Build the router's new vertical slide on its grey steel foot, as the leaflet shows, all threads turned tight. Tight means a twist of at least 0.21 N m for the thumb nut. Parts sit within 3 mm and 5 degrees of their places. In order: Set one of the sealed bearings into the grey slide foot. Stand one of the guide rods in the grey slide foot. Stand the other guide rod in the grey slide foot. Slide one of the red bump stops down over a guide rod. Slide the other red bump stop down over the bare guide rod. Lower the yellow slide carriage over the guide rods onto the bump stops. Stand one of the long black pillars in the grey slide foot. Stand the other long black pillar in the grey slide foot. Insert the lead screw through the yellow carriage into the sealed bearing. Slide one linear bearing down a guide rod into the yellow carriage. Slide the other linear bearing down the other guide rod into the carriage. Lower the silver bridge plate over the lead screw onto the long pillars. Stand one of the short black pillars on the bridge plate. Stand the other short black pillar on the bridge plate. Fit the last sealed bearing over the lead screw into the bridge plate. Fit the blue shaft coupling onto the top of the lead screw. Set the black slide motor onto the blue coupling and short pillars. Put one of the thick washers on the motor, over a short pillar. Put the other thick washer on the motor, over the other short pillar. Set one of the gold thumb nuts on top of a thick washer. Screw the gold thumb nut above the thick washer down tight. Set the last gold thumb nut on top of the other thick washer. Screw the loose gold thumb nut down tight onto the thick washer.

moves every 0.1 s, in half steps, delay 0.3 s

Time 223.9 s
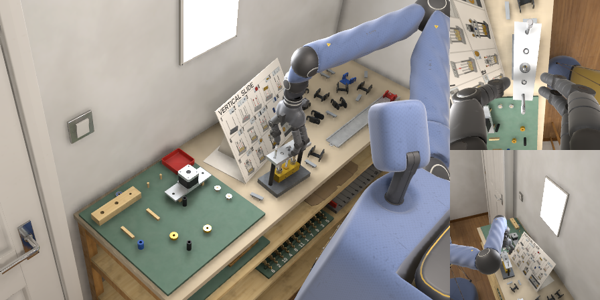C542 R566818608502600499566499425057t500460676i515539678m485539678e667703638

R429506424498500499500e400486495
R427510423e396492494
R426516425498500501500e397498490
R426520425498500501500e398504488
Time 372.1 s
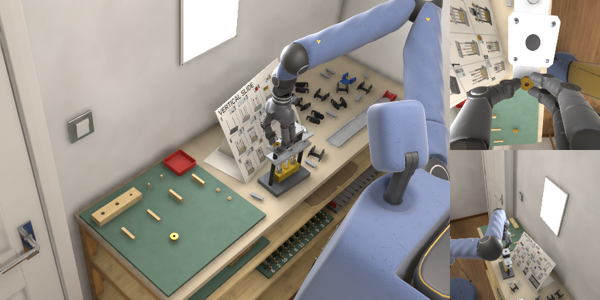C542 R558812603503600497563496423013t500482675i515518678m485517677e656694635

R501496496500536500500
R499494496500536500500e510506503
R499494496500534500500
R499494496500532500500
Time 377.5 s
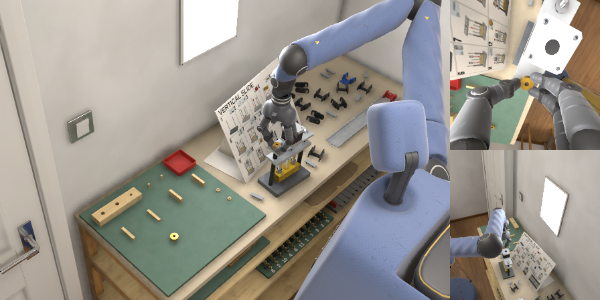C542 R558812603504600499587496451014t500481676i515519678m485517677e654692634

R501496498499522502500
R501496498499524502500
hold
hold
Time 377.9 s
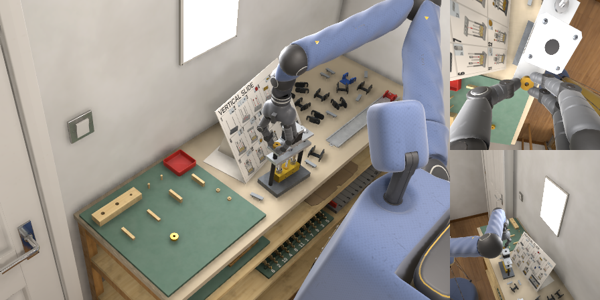C542 R558812603504600499586496449013t500482676i515518678m485516677e654692634

hold
R499496496500516500500
R499496498500532500500e506504502
R501496498500536500500
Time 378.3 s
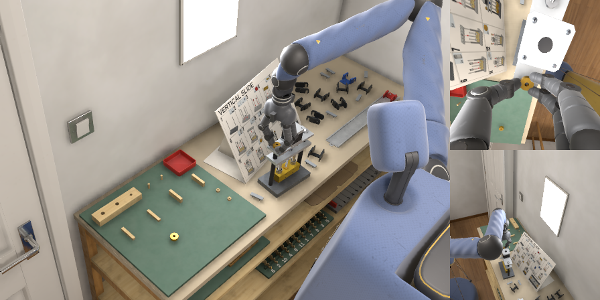C542 R558812603503600498580496440013t500482675i515518678m485517677e656693634

R501494496500536500500
R501496496500536500500
R501496496500536500500
R499494496500536500500e510506503
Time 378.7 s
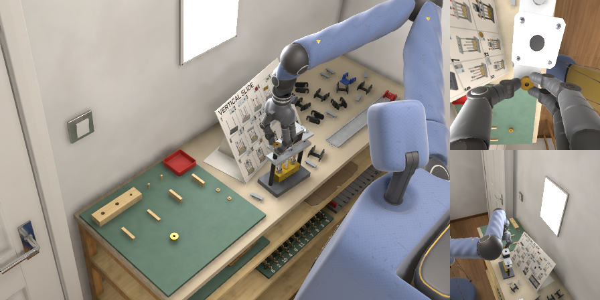C542 R558812603503600497569496427013t500482675i515517678m485517677e656693634

R499496496500536500500
R499496496502536501500
R499494496502536501500
R499496496500528500500
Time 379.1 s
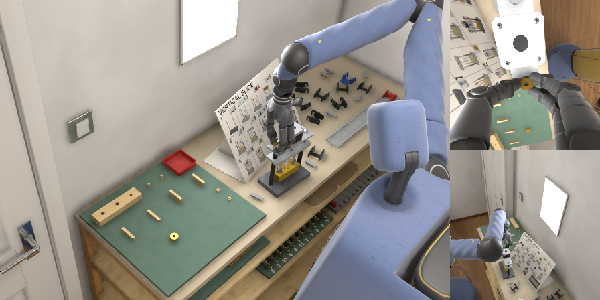C542 R559812603502600496547496412013t500482675i515517678m485517677e657695635

R499496496500518500500
R499496496500514500500t500525488i500480491m500480491
R499496496500514500500e506502500
R499498496500496500500
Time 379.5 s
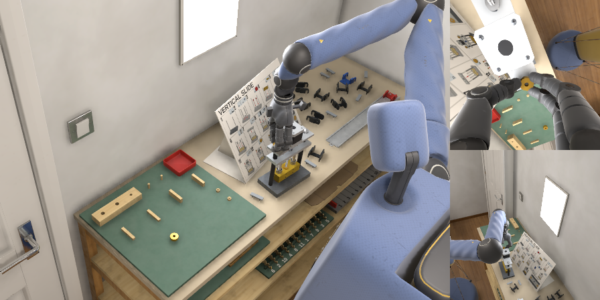C542 R559812603501600497525497403013t500482675i515516677m485517677e658696635

hold
hold
hold
hold
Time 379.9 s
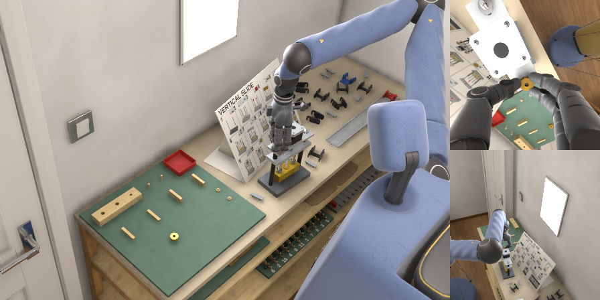C542 R559812603501600497521497402013t500482675i515516677m485517677e659696635

Rt500515493i500488495m500487495
Rt500503499i500498499m500498499
Rt500499500i500501500m500501500
Rt500498500i500502500m500502500
Rt500497500i500503500m500503500
Rt500496500i500505500m500505500
R501498498t500494500i500506500m500506500
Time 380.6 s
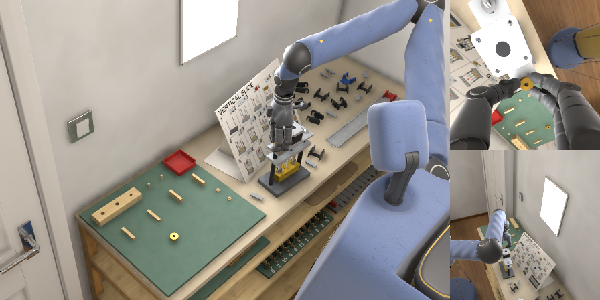C542 R559812603501600497522497403016t500480676i515518678m485519678e659696635

Rt500496500i500506500m500504500
Ri500503500
Rt500500501i500501500
hold
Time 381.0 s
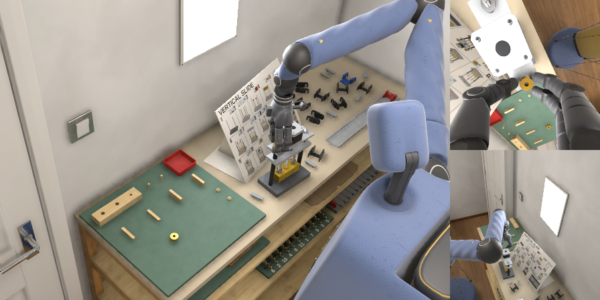C542 R559812603501600497522497403027t500475676i515524678m485524678e659696635

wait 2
R498476493t500499500m500501500
R490458489500496500500
R470462474502488501500
R448476455502482501500
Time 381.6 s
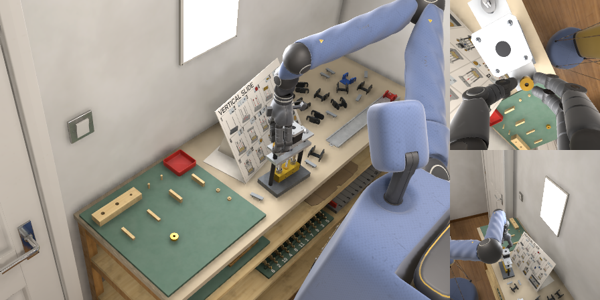C542 R559811603501600497522496403029t500474677i515526678m485525678e659696635

R433488448500478500500
R429494447500476500500e416476489
R428500442500474500500e409476485
R424504435500470500500e401482483
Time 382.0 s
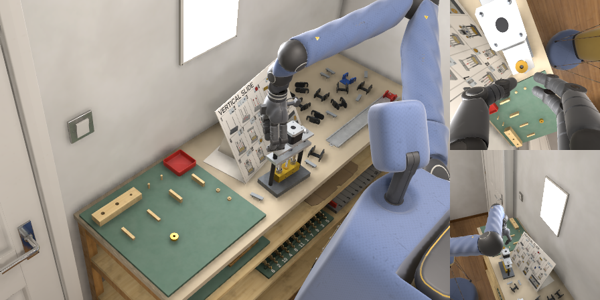C542 R551805597501600498532497405031t500473677i515526678m485526678e652691633

R420514434500470500500e395492483
R416522433499470502500e393500483
R416530435499470502500e393506481
R420538436499472502500e392514478
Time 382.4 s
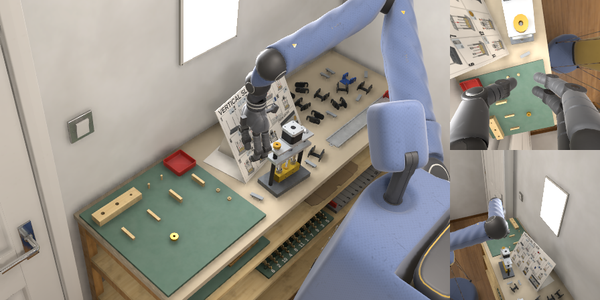C542 R535806585503600498551497414031t500473677i515526678m485526678e630685629

R423544439499472502500e394520477
R425548439499472502500e396526477
R426554442499474502500e397532473
R426558442499474502500e400536472
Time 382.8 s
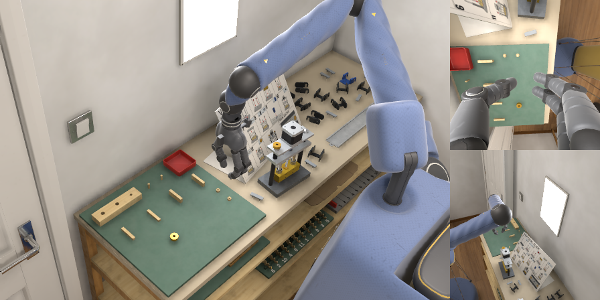C542 R517813571503600499568497427031t500473677i515526678m485526678e605684623

R428560444499474502500e403540469
R428560444499476502500e406540465
R428560444499476502500e407542461
R430560445499474502500e412544459
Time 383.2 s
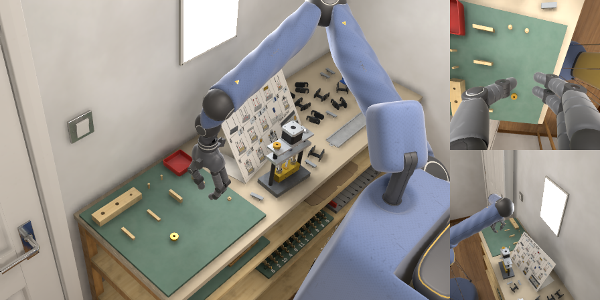C542 R500826559504600499581496442031t500473677i515526678m485526678e581690616

R433558448499476502500e418544456
R438552453499478502500
R453538465499484502500
R471526476499490502500
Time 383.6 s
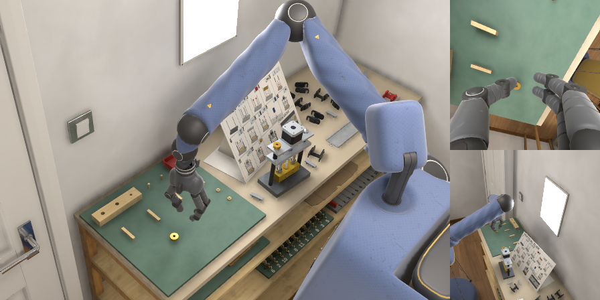C542 R485839547504600499591496459031t500473677i515526678m485526678e560698607

R487510488501494502500
hold
R499498498
hold
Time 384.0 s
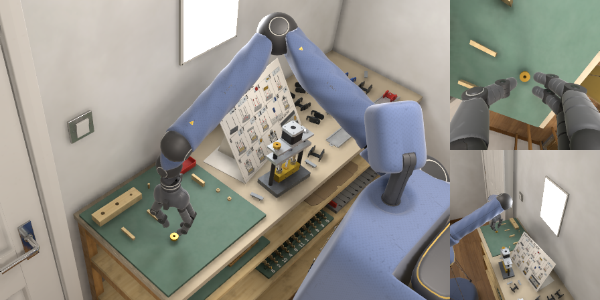C542 R476847540504600499595496469031t500473677i515526678m485526678e548704599

hold
R501498498
hold
R502498499
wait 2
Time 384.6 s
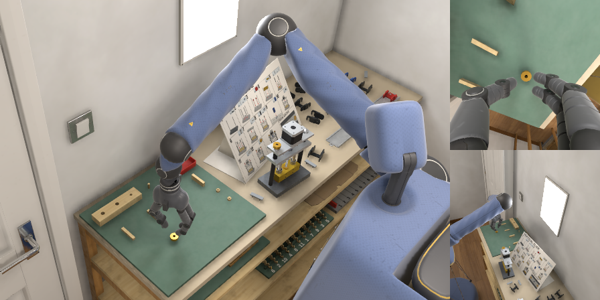C542 R476847540504600500595496469031t500473677i515526678m485526678e547705598

hold
R499516496
R499532496
R501542496498500499500
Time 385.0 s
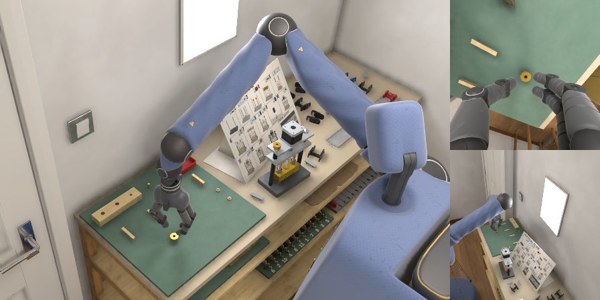C542 R476847540504600500595497469031t500473677i515526678m485526678e547705599

R501542498
R501534498e487524501
R501524496
R501510496
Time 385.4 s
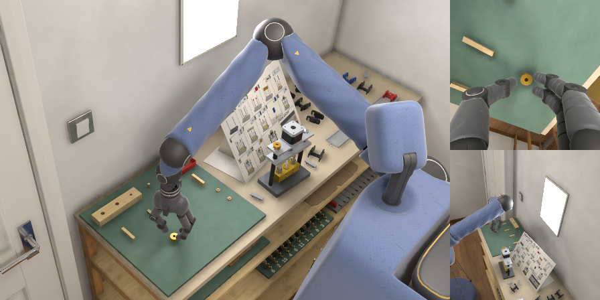C542 R476855540504600499595496469031t500473677i515526678m485526678e545709599

hold
hold
Rt500499500
hold
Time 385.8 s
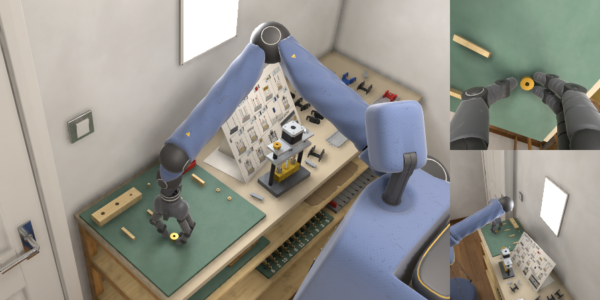C542 R476859540503600499595496469030t500473676i515526678m485526678e544712599

hold
Rt500503500i500496500m500496500
hold
Ri500496500
Rt500503500i500495500m500496500
Rt500503500m500496500
Rt500503500i500495500m500496500
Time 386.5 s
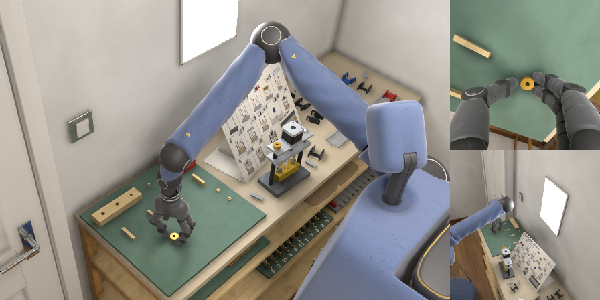C542 R476859540503600499595497469027t500474676i515523678m485524678e544712599

Rt500503500i500495500m500496500
Rt500503501i500495500m500496500
Rt500499501i500501500m500495500
Rt500501500i500498499m500499500
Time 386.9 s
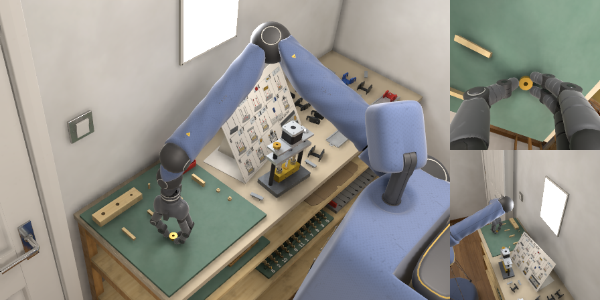C542 R476859540503600499595497469020t500477676i515519678m485520678e544712599

Rt500504498i500496498m500498498
Rt500507498i500493498m500496498
Rt500507498
hold
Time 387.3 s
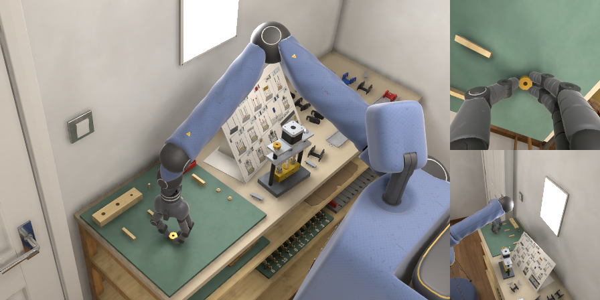C542 R476859540503600499595497469018t500477677i515518678m485517678e544712599

Ri500494498m500496499
hold
hold
R511484505
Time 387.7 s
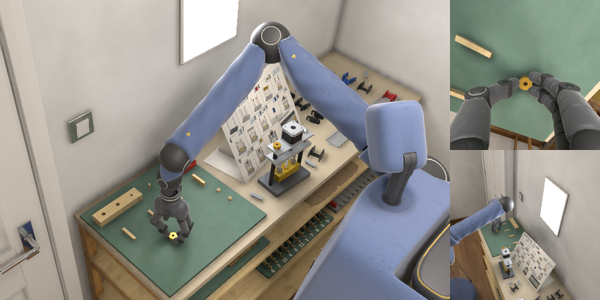C542 R476859540503600499595497469016t500478676i515516678m485517678e544712599

R523464514
R539448526
R553444536
R557446542e563458535
R557448544
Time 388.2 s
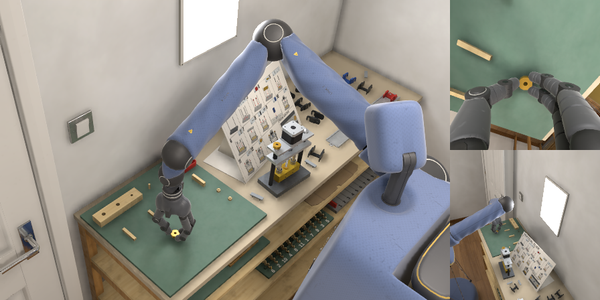C542 R478856542504600499595496469016t500478676i515516678m485517678e547710601

R559444544501498498500
R564440548
R569438551e590456534
R571436553e595456531
